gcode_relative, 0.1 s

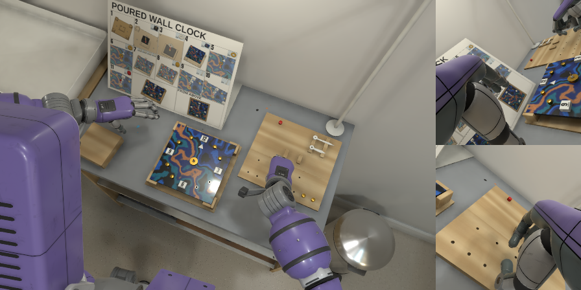R 498 -310 50, 10 -1 -100, 99 -4 10, 11, tips 17 29 107, 17 65 108, 7 44 74, -10 40 66. L 512 100 139, 22 -31 -93, -53 76 -38, 96, tips 15 9 124, 21 -102 125, 4 -102 125, -12 -103 122. Base. Camera 152 -238 1033, 37 11 -92, 28 -96 0

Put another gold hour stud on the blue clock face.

T1 G91 G1 X-2.5 Y-14.6 Z-0.3 A0.0 B0.2 C3.8 S10.6
